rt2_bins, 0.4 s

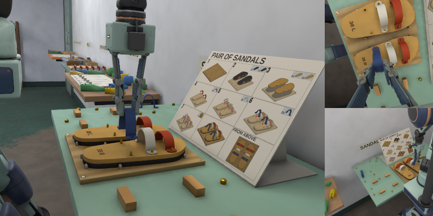R 323 -189 134, -1 1 -100, 100 0 -1, 23. Base. Camera 122 -788 283, 42 88 -23, 91 -42 5

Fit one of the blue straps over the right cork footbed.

0 126 127 114 129 126 127 221 128 128 128
